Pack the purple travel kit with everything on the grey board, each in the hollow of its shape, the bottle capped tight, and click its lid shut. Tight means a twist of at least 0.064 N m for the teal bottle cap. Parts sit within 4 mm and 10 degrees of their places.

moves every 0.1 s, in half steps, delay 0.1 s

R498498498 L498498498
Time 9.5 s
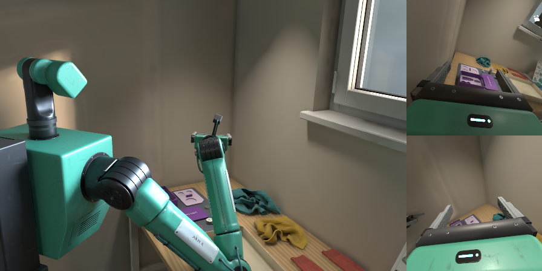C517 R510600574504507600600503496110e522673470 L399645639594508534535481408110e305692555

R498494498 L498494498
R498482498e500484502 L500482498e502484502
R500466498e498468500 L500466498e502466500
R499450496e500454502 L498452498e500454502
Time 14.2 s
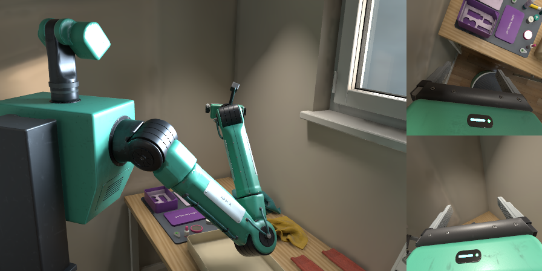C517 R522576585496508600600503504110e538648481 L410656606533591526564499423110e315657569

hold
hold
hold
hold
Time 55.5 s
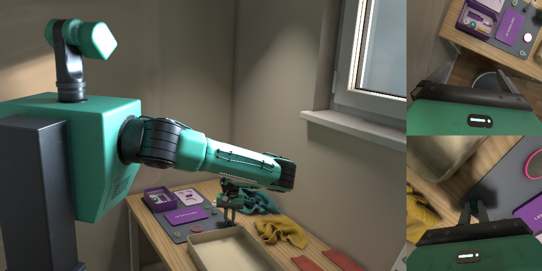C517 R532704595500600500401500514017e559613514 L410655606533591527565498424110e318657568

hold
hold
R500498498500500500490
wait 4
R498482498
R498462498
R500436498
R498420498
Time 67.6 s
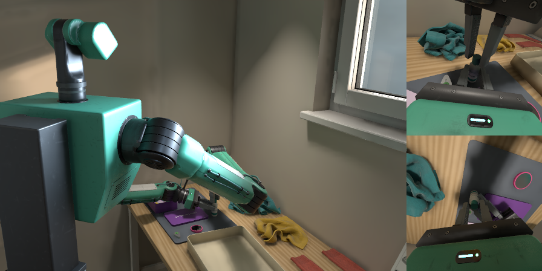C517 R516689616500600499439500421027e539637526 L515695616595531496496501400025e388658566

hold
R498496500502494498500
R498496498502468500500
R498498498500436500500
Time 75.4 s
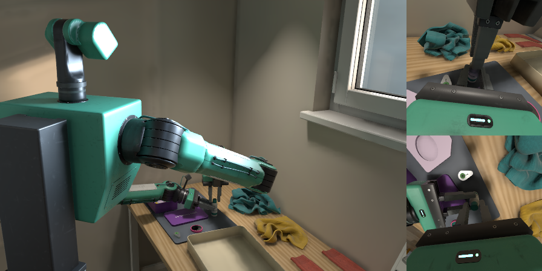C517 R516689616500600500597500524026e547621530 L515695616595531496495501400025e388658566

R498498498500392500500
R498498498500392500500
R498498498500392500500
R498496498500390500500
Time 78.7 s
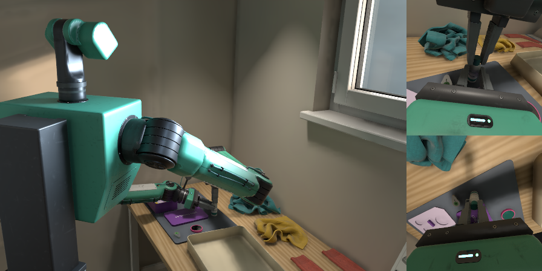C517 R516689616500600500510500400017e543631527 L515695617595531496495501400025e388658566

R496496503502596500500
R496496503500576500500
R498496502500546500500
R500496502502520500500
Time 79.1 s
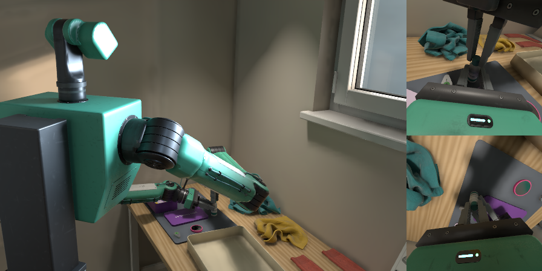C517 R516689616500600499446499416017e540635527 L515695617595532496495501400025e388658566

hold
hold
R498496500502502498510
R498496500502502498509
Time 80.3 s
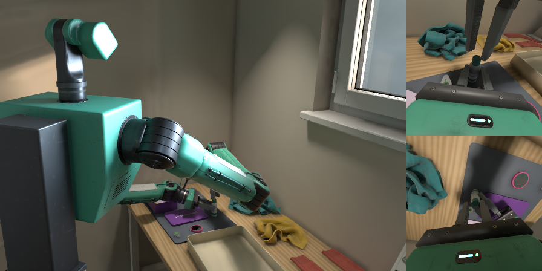C517 R517683616501600501438501421026e542634526 L515695616595531496495501400025e388658566

R581456451524500498500 L498494498
R594462443526500497500 L498478498
R594462443528500497500 L494458501502500502500
R592462445528500497500 L479440510510500508500
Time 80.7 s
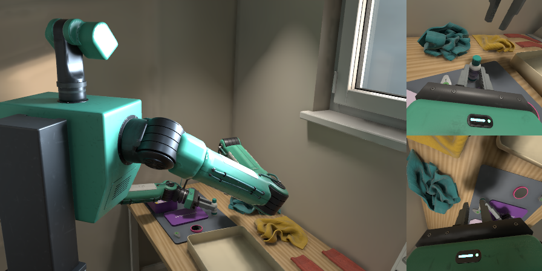C517 R533673607502599517439515422026e554629508 L515694616595532496496501400025e387658566

R588462446526500497500 L461440519522502519500e447486548
R579466452524500498500 L436458531539506536500e438472566
R566472460520500499500 L418482541552510552500e440458573
R546480472514500498500 L405498549558514563500e449446578
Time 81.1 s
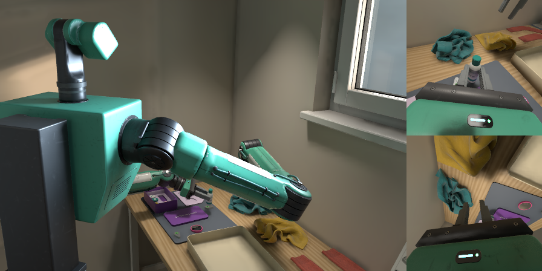C517 R552666596504593535439530427026e563620485 L508684620589545501493516402025e376656576

R529486483508500499500 L400502554556520567500e462438574
R512494490504500499500 L396502555551526570500e476430571
L396500553545528573500e489426565
R498498498 L394500553539532574500
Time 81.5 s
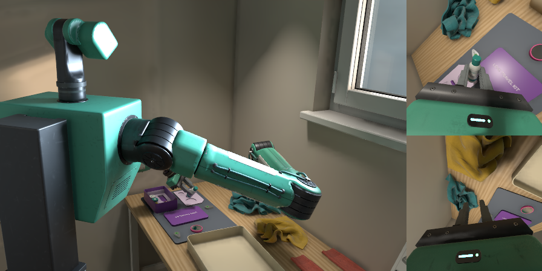C517 R560663592505591542439536429026e566614476 L487684631561578516466544417025e366644591

L394498553532536578500
L395500551524536579500
L404502543517534574500
L425516533510528559500
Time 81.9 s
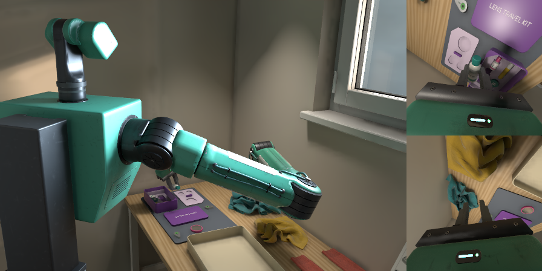C517 R560663592505591542439536429026e566614476 L466684643518594528427532440025e366628602

L447530523505520540500
L471536511501510520500
L486532502
L493520497
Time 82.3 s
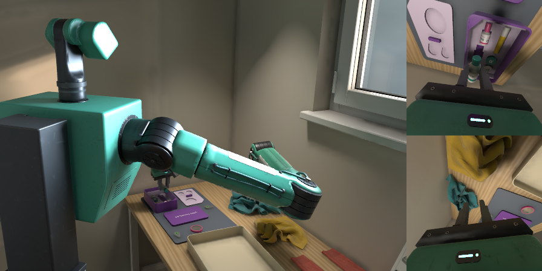C517 R560663592505591542439536429026e566614476 L454689649493594533412510453025e369623604

hold
hold
hold
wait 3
L498506500500500502500
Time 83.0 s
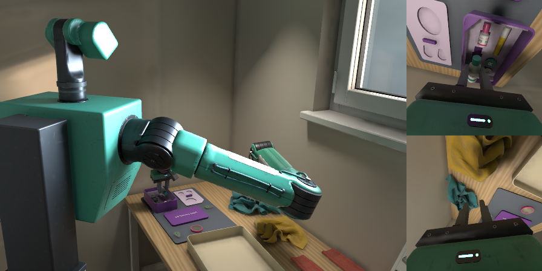C517 R560663592505591542439536429026e566614476 L454692649492594532412509453025e369624604

L498516502
L500522500500500502500
L498524500
L498524498e512518488
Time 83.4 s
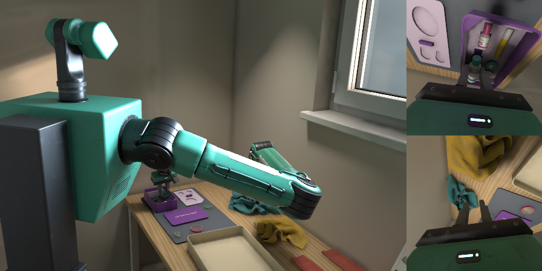C517 R560663592505591542439536429026e566614476 L454695649491594532412508453025e371625603

L498524498
L497518496
L498508498
hold
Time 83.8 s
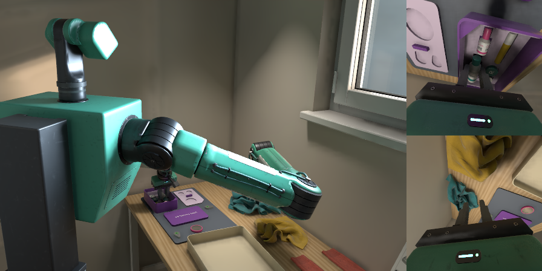C517 R560663592505591542439536429026e566614476 L454700649491594532412508453025e372628601

hold
L498498498
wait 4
L496498499500500500510
L496498499500500500504
hold
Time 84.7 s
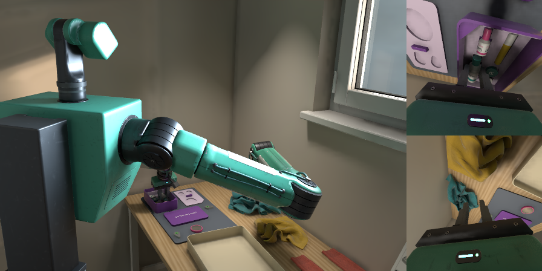C517 R560663592505591542439536429026e566614476 L454700649491594532412508453033e372628601

hold
hold
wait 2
L498480498
L498458498
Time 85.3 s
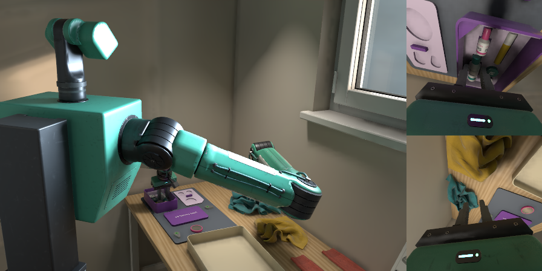C517 R560663592505591542439536429026e566614476 L454700649491594532412508453029e372628601

L500432500
L504422501499496496500
L519438505499474482500
L532466509496448468500
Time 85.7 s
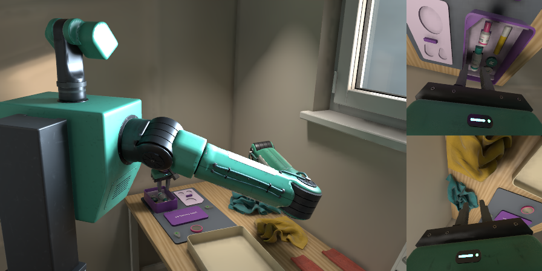C517 R560663592505591542439536429026e566614476 L454689649492594532413509452029e370623604

R498498498 L545484512493430461500
L547490514493428459497
L549492514491428459500e533524480
L549492514487426458500e537524477
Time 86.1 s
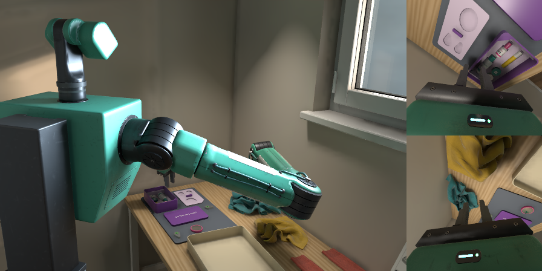C517 R560663592505591542439536429026e566614476 L463684652503596527446525419026e374625602

L549492514483426460500
L549490514479426461497
L547492514477428463500
L547494514476430466500
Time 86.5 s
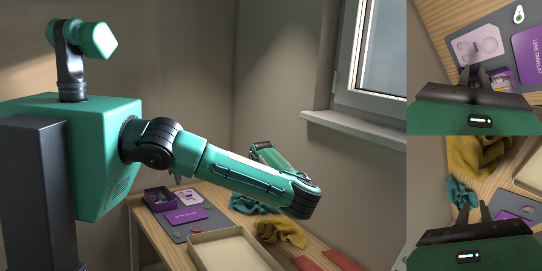C517 R560663592505591542439536429026e566614476 L474683655518596521502521402023e381628598

L539510512479444473500
L528532507487462482495
L513552506494482491500
L505560503
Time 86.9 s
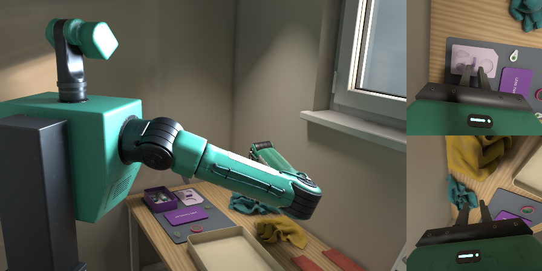C517 R560663592505591542439536429026e566614476 L482686658529594517544503410018e389629595

L500552500
L500534498
L500516498
hold
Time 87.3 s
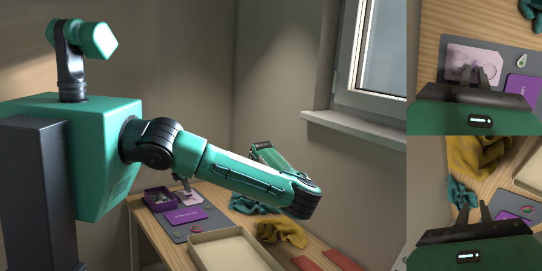C517 R560663592505591542439536429026e566614476 L483697658530594517546501411018e394630592

hold
hold
hold
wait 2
L500510500
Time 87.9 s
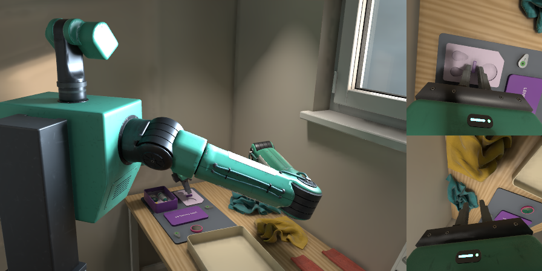C517 R560663592505591542439536429026e566614476 L484697658530594517546501411018e395629592

L502520500498498498500
L504522499
L502514498
L497506496
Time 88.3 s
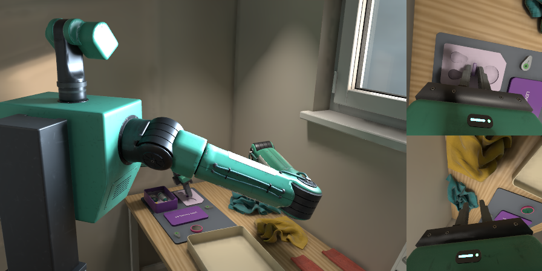C517 R560663592505591542439536429026e566614476 L485702659530594516547500412018e399628590

L497500496
hold
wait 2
L495496497500500500489
hold
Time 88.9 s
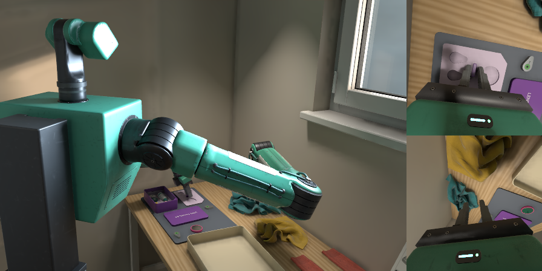C517 R560663592505591542439536429026e566614476 L485702659530594516547500411018e400628590

hold
L498496498
hold
hold
L495498497
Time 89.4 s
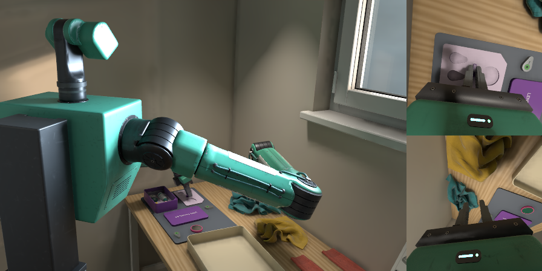C517 R560663592505591542439536429026e566614476 L485702659530594516547500411007e400627590

hold
L495498497500500500497
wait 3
L495484497
L495466497
L495438497
L493424495e474500515
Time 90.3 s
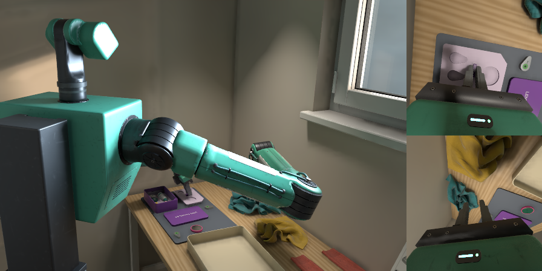C517 R560663592505591542439536429026e566614476 L485699659530594516547500412007e398628591

L475428486
L452446470
L423472457
L405488445
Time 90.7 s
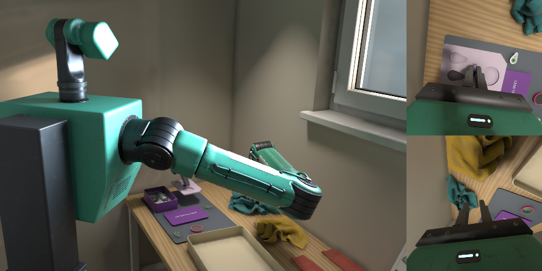C517 R560663592505591542439536429026e566614476 L480686656530594516547501412007e386632594

L396498441
L400498440498498500500
L413502446
L427506454
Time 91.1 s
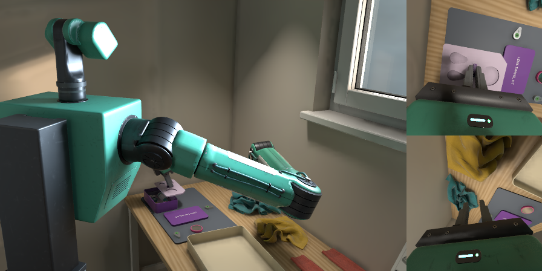C517 R559663592505591542439536429026e566614476 L461684645530594517547501412007e361642593

L454512471
L478516488e483514487
L491514495
hold
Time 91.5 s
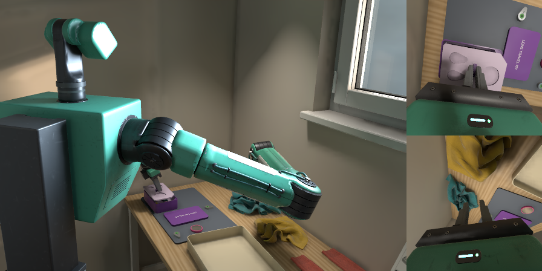C517 R560663592505591542439536429026e566614476 L451687639530594516548500412007e350646590

L498498498
hold
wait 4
L501502506502500500500
L505504515
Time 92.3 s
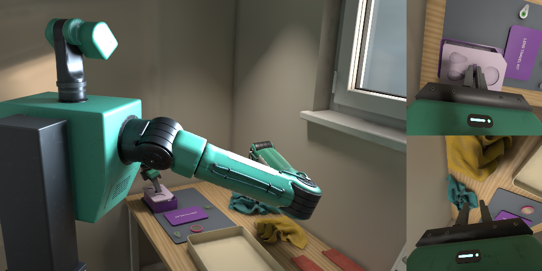C517 R560663592505591542439536429026e566614476 L450687639530594516548500412007e350647590

L505506517502500498500
L505506515502500498500
L501512508
L500512502502500500500
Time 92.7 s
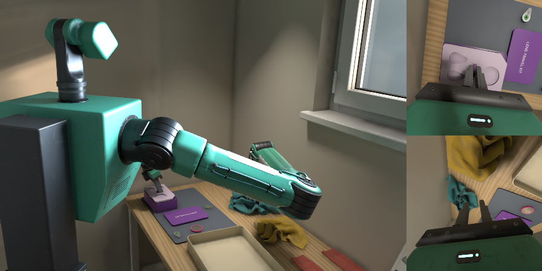C517 R560663592505591542439536429026e566614476 L452689642530594517548501412007e352646590

L498518498
L498520498
L498518498
L498510498
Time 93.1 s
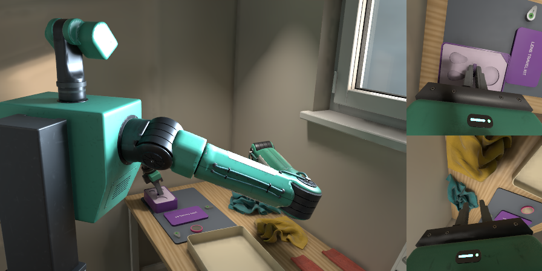C517 R560663592505591542439536429026e566614476 L452693643530594518548501412007e352647589

hold
hold
hold
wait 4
L498500498500500500511
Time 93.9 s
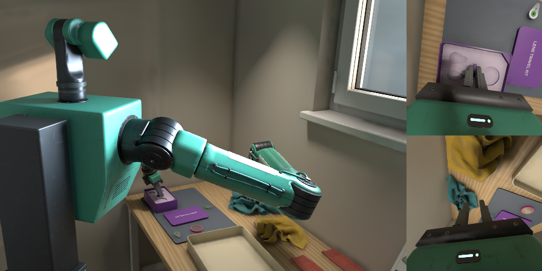C517 R560663592505591542439536429026e566614476 L452694643530594518548501412007e353647589

hold
hold
hold
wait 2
R485504496499490496500 L493484495
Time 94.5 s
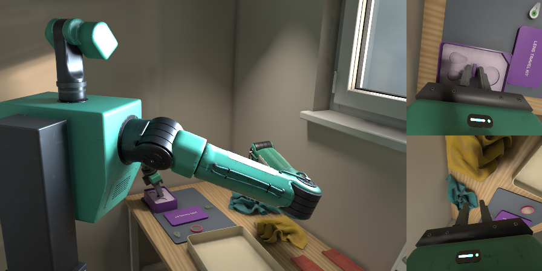C517 R560663592505591542439536429026e566614476 L452695642530594518548501412018e353647589

R471512495498476490500 L481468487502498500500
R448524491499454480500 L456454469506498501500
R429532488497438472500 L428450450509498505500
R414538485496426466500 L412446438511498504500
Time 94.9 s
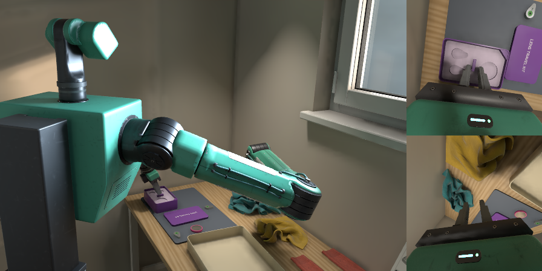C517 R555666591504591542455539420026e565614476 L448689640530593520548503413018e347647589

R414538485496424466506 L411444434509496505500
R414542485498422466500 L409446435509496507500e417498480
R414542487498422466505 L411446434509496507500e421494477
R412544487496420464500 L407444433511496506500e419488478
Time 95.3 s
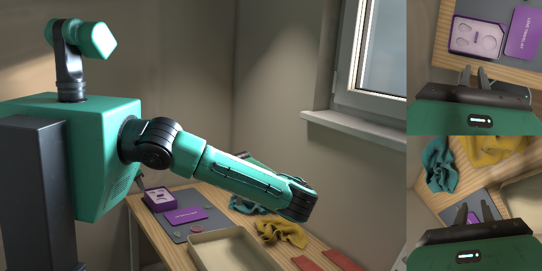C517 R537674588504591542513541410032e564618477 L430678627526593527550511414018e329647585

R412542487496422464504 L409444435511496506500
R412542485498422466500 L417452443509496505500
R414540487498422466505 L431458451507498505500
R414540487496422466500e486524537 L451470464
